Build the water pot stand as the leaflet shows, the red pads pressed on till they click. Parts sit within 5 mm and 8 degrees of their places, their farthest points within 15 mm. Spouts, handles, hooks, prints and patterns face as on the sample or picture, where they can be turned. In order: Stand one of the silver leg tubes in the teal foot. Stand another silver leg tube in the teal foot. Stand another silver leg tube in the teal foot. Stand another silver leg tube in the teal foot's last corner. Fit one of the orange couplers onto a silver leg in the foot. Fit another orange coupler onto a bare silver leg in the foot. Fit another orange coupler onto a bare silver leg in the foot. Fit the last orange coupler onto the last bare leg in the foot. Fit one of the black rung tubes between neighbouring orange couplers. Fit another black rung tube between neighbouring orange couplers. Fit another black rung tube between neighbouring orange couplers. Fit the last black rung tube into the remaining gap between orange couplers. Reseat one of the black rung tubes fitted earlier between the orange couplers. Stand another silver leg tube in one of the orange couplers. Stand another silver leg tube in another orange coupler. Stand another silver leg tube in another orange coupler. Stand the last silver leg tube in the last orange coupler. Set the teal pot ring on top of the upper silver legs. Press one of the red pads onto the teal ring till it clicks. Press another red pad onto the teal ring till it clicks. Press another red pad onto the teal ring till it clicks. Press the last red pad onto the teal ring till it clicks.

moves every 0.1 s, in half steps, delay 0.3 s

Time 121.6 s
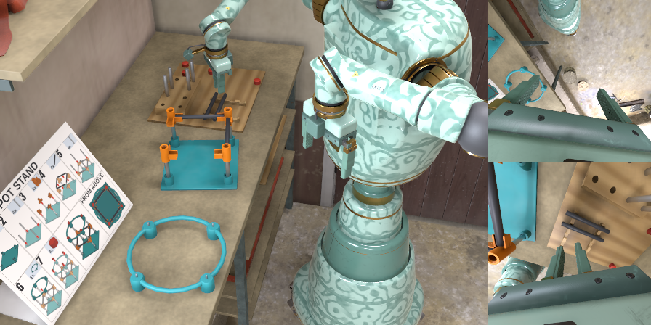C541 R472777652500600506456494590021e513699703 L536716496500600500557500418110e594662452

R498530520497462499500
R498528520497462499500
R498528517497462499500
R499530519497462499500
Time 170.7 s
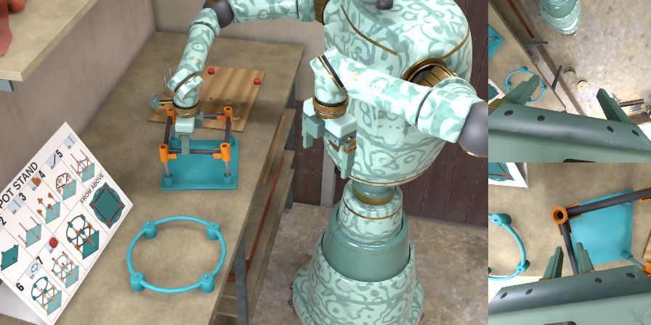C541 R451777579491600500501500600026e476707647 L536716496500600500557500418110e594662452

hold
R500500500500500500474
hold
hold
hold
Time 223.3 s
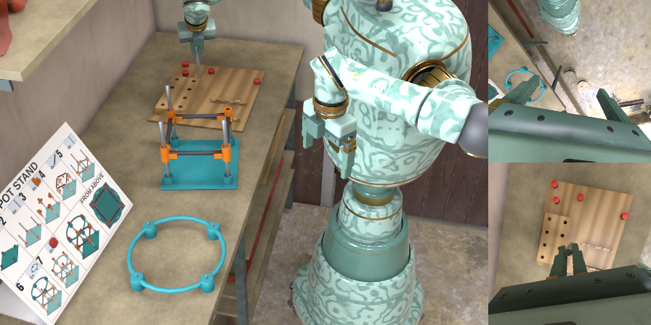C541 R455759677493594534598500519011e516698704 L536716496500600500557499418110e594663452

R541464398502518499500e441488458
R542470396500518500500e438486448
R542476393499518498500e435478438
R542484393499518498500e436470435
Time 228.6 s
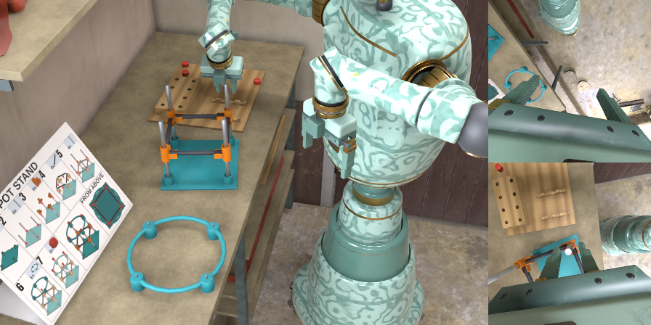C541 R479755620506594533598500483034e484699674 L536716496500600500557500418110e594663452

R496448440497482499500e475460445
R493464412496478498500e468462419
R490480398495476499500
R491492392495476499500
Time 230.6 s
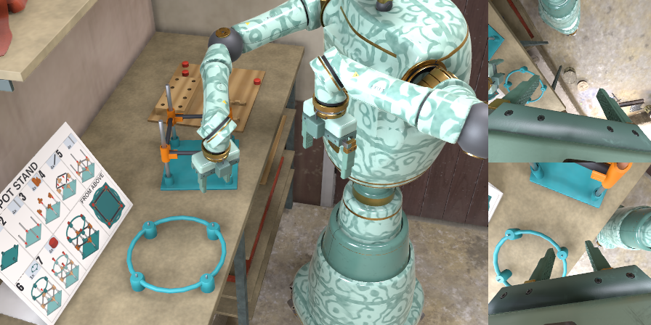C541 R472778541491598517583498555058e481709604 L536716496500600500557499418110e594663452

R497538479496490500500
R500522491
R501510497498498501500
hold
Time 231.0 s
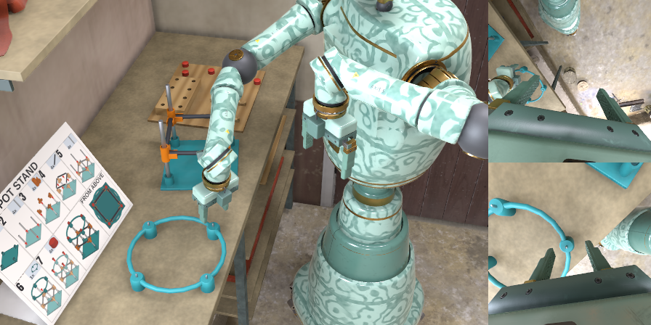C541 R471792530489598514576499565058e490718592 L536716496500600500557500418110e594663452

R500502500
hold
hold
hold
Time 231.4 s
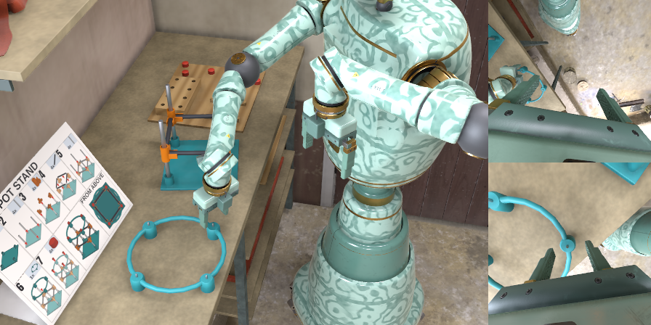C541 R471794529489599513574500567058e492720591 L536716496500600500557500418110e594663452

R497510499500498500500
R495520499
R496530498
R496536498
R497538499
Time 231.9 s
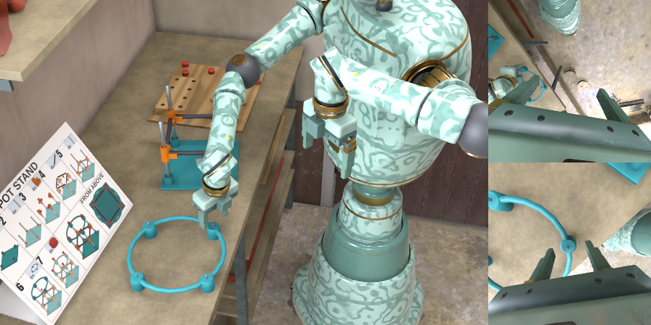C541 R470795529489599513574500567058e492720591 L536716496500600500557500418110e594663452

R499534498501498502500
R500528500
R502522499
R500514500
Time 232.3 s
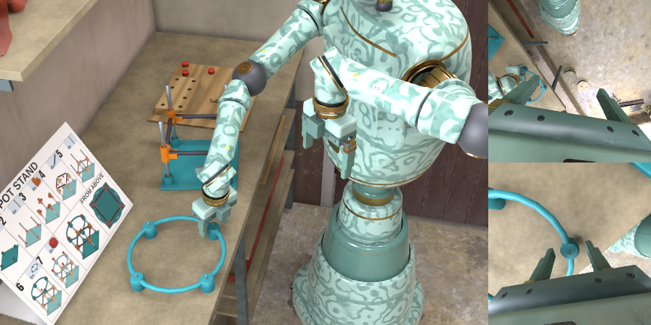C541 R470803529489599513574500567058e496724588 L536716496500600500557500418110e594663452

R500504500
hold
R501498502500500500460
R501498502500500500460
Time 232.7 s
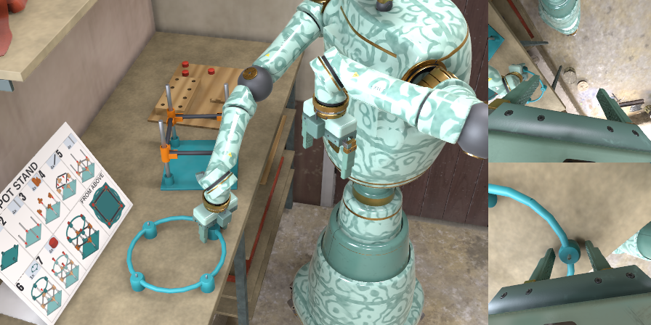C541 R470807529488598513573500568058e500727585 L536716496500600500557500418110e594663452

R500498500500500500460
R500498500500500500490
R500498500500500500490
R500498500500500500490
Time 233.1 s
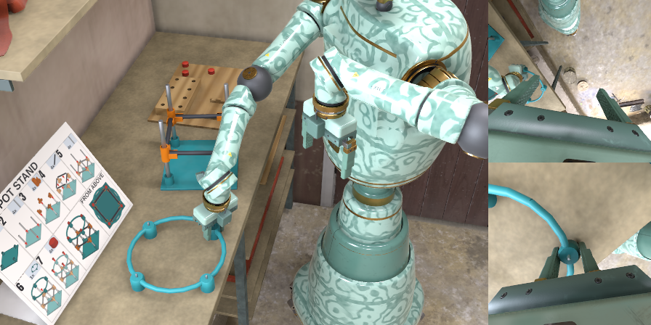C541 R470807529488598513573500568035e500727586 L536716496500600500557500418110e594663452

R500496500
R501482502500496500500
R500462504500490500500
R491438517498480501500
R485420534497472502500
R479412549497466502500
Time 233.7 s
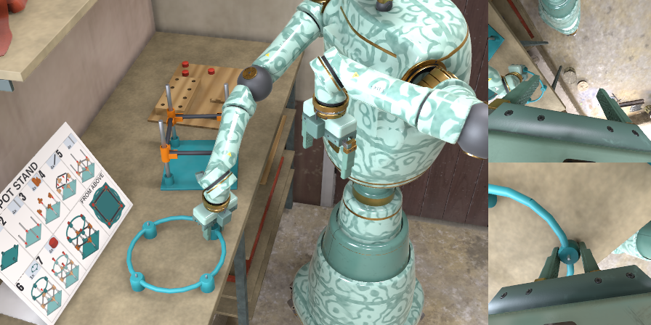C541 R470806529489598514573499569036e499726586 L536716496500600500557500418110e594663452

R477412557498462501500
R477412561500462500500
R477414561500462500500
R477414561498462501500
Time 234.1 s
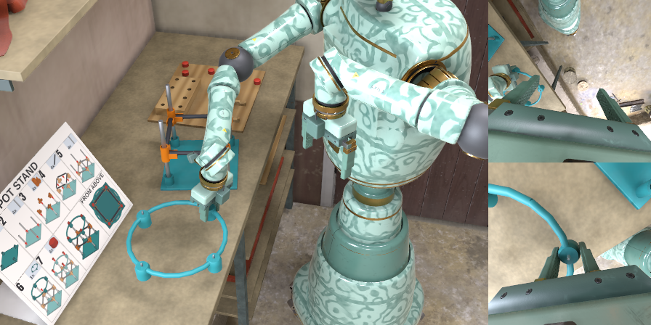C541 R467791535486598510558500581036e486717598 L536716496500600500557500418110e594663452

R476414560498462501500
R476412560498462501500
R476412562498462501500
R477420564497464499500e492460583
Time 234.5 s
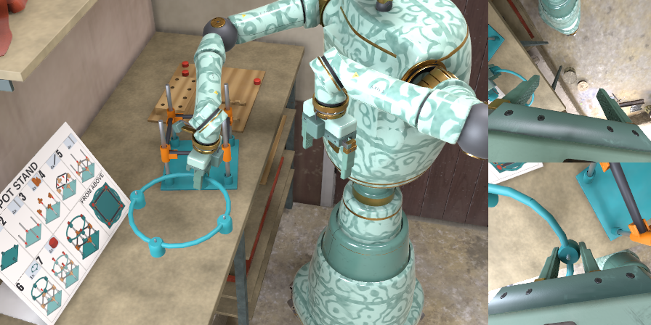C541 R462774547484598506533499594036e477704615 L536716496500600500557500418110e594663452

R473424570497462499500e497464584
R472432576497462499500e504464592
R469438582498462501500e511464595
R467452588497462499500e516474597
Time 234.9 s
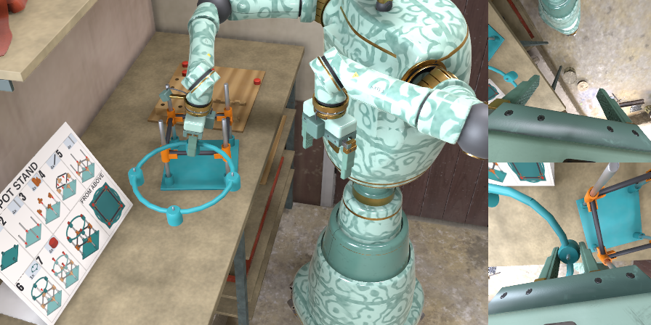C541 R457757560483598502506499600036e474693631 L536716496500600500557500418110e594663452

R465460592497462499500
R465474596497462499500
R465484596497462499500
R464496599497462499500
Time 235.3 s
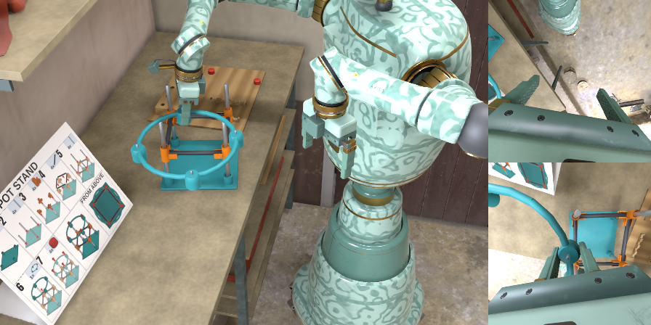C541 R451745577483598497478499597036e476686649 L536716496500600500557500418110e594663452

R463502597499464498500
R467506592500466500500
R470506584498468501500
R478506563497476499500
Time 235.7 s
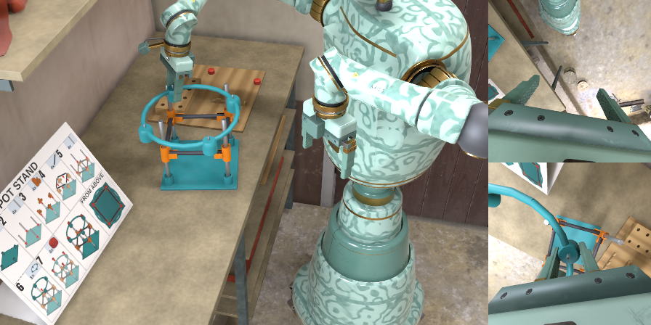C541 R444742597485598492451500587036e482686668 L536716496500600500557500418110e594663452

R486502540499484498500
R494500517
R497498506499498498500
hold
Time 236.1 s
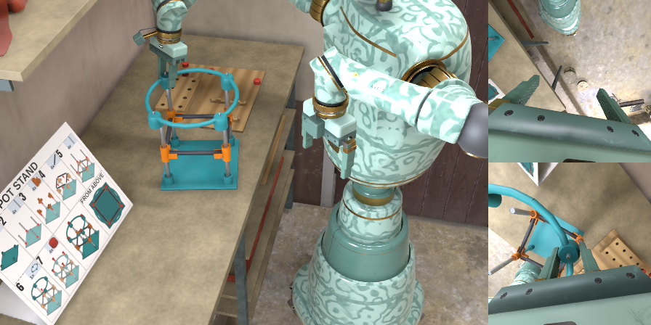C541 R437744614486598488432499574036e488688679 L536716496500600500557500418110e594663452

R503496501496500498500
hold
R503496501496500498500
hold
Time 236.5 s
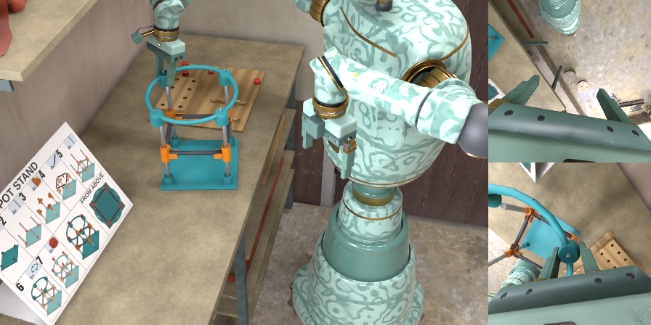C541 R436744617487599489430499571036e489688680 L536716496500600500557500418110e594663452

hold
R502502508495500499500
R502506515493498499500
R502510520490498499500
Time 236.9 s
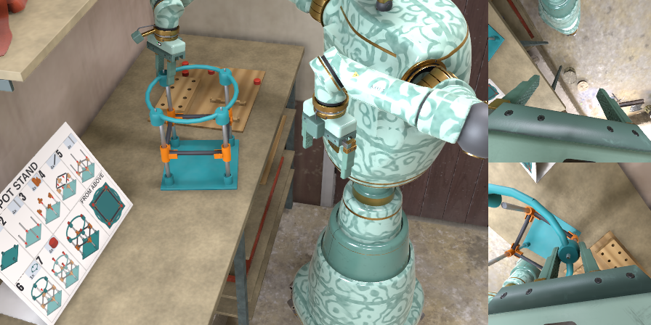C541 R436744617487598488430500571036e489688680 L536716496500600500557500418110e594663452

R503514517493498499500
R503514510495500499500
R502512503
R503510501
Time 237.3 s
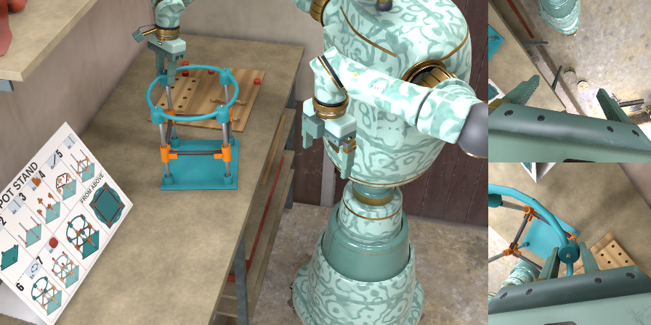C541 R436746620487598484429502570036e491690683 L536716496500600500557500418110e594663452

R503512501
R502514499
R502516499
R502516499
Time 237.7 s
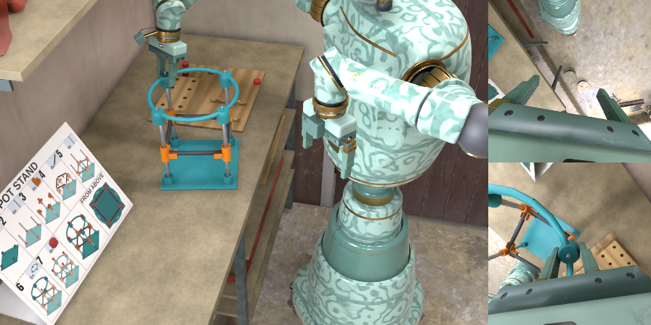C541 R436749621487598483429503570036e492692685 L536716496500600500557500418110e594663452

R503522501
R501518502
hold
hold
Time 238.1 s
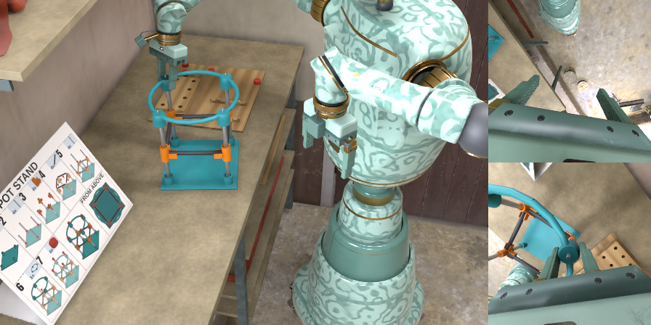C541 R436752621486598482429503570036e492693685 L537716496500600500557500418110e594663452

hold
R503500501
R503498501
R503496501
R502498499500500500522
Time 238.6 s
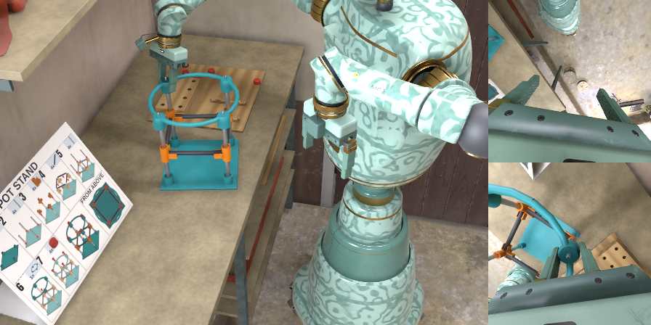C541 R436753621486598483429502570036e492693685 L536716496500600500557500418110e594663452

R502498499
hold
hold
R501498502
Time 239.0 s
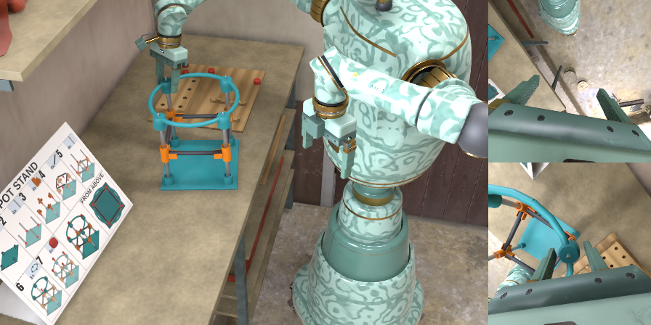C541 R436753621486598483429502570058e492693685 L536716496500600500557500418110e594663452

R501484502
R500466500
R502450499500498500500
R505442504500496500484
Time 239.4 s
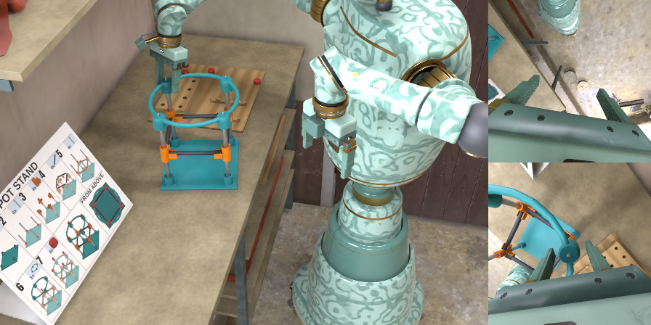C541 R436753621487598483429503570058e492693685 L536716496500600500557500418110e594663452

R521440525498492501500
R538446547498490501500
R556466569498488501500
R564488581498486501500
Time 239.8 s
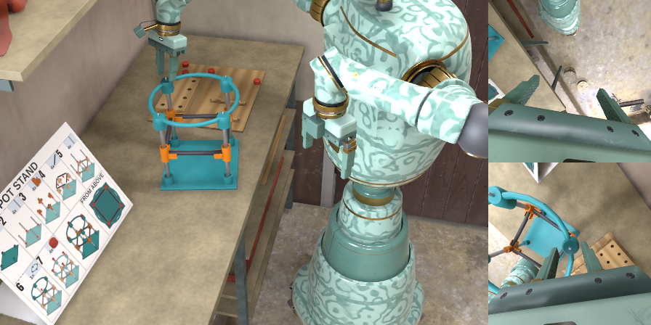C541 R437742622487598482427503569042e492690685 L536716496500600500557500418110e594663452

R568508588497484502500
R568520588497484502500
R567532586498484501500
R566542580498484501500e598538543
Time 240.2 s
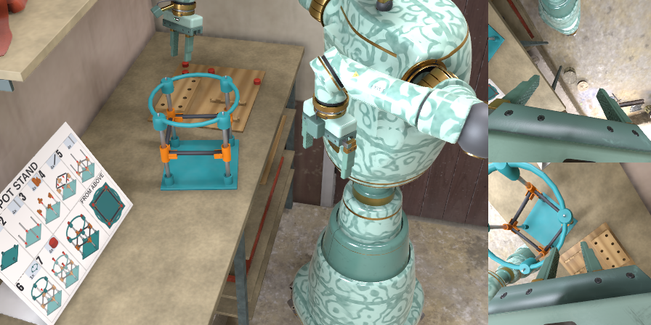C541 R449737636487597479421503562042e504691697 L536716496500600500557500418110e594663452

R561552575498486501500e595540533
R558562573498486501500e593540525
R556568569498484501500
R555572568498484501500
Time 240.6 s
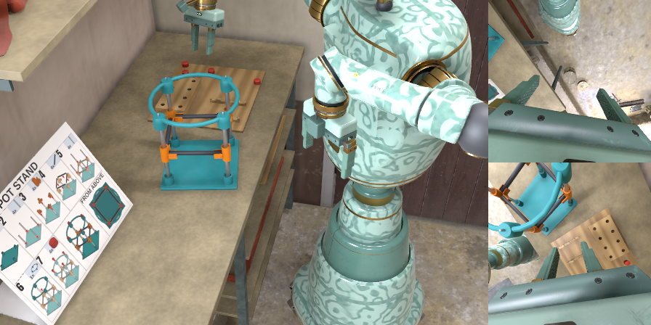C541 R462744653488596476415502552042e524698708 L536716496500600500557500418110e594663452

R553572564498486501500
R552572563498486501500
R550572564497486502500e568518498
R552574567497486502500
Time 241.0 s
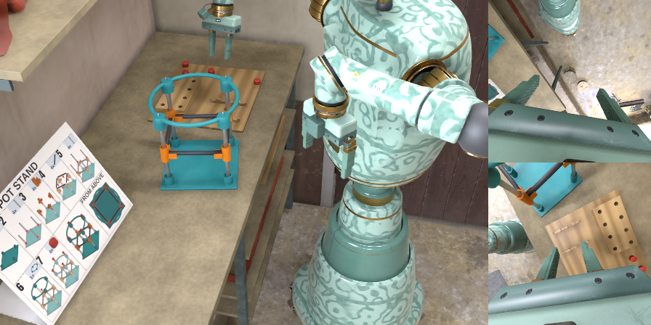C541 R474758668489596473410502543042e543705713 L536716496500600500557500418110e594663452

R551574565497486502500
R553574564498486501500
R551572565499486503500e540508493
R551572565499486503500e534516492
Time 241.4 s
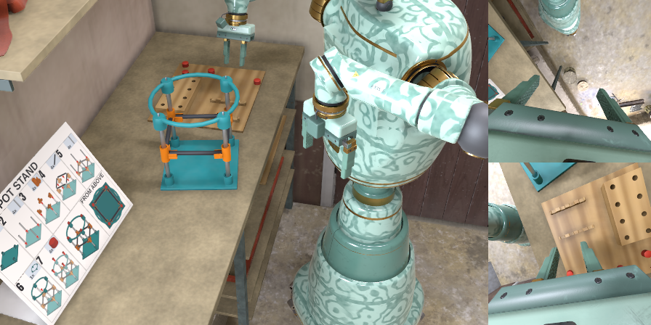C541 R485773681491595470406502533042e558708712 L536716496500600500557500418110e594663452

R548568560499486503500e526516492
R545564555498486501500e513514495
R531546538498490501500e505510497
R517532522e499510498
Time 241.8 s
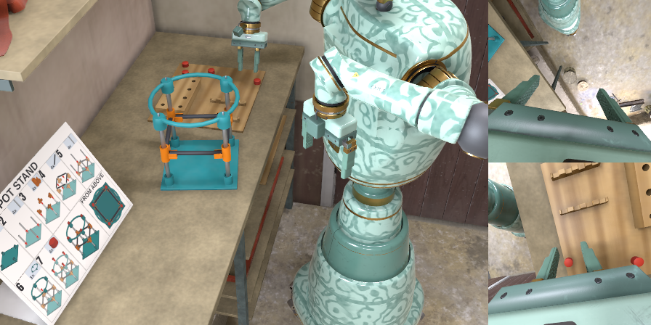C541 R496789695493594467403501523042e567710711 L536716496500600500557500418110e594663452

R506516510e499508498
R502508503500498500500
R501502502
hold
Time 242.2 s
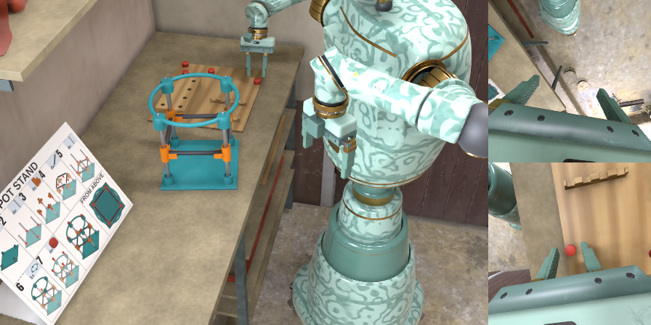C541 R502798702494594466402501517042e568713710 L536716496500600500557500418110e594663452

hold
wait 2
R502512499
R503526501503500501500
R501530502
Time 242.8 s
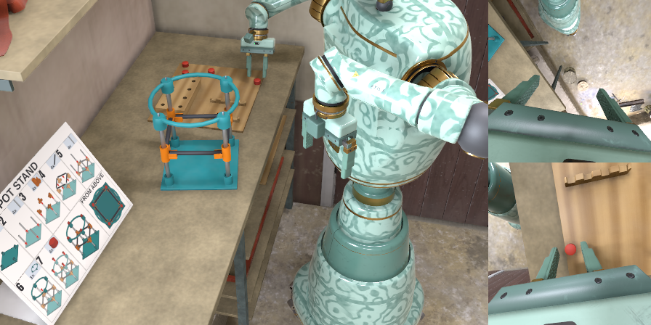C541 R502798702495594466401500517042e568714710 L536716496500600500557500418110e594663452

R501526502
R500516500
R500506500
hold
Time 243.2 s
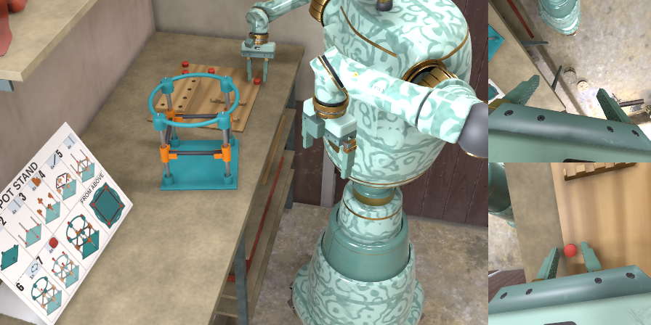C541 R502803702494594467401500516042e567715710 L536716496500600500557500418110e594663452

R500500500500500500460
R500500500500500500460
R500500500500500500460
hold
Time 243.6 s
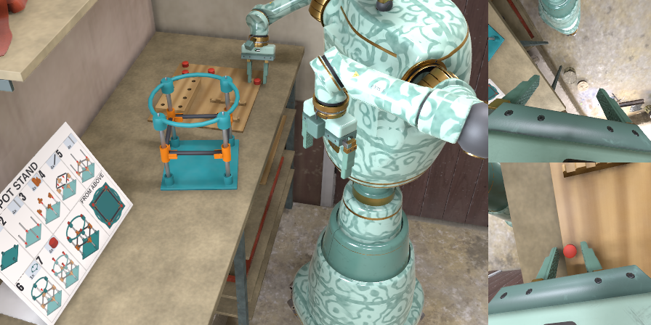C541 R502805702494594467401500516042e566716710 L536716496500600500557500418110e594663452

R500496500
R500482500500502500500
R497462495
R489440476500502500500e513480502
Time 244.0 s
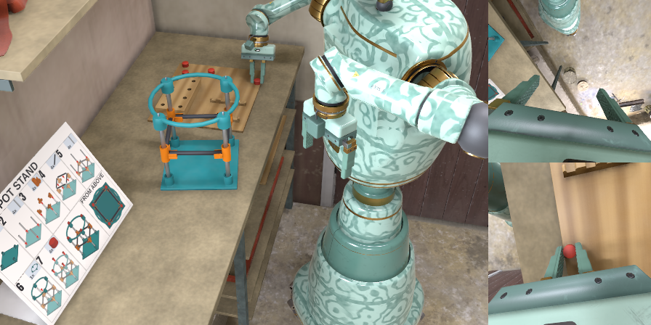C541 R502805702495594467401500516023e566716710 L536716496500600500557500418110e594663452

R480424456500504500500e511476503
R470418439500506500500e502480503
R464418429e490480506
R462418425497504499500e481486506
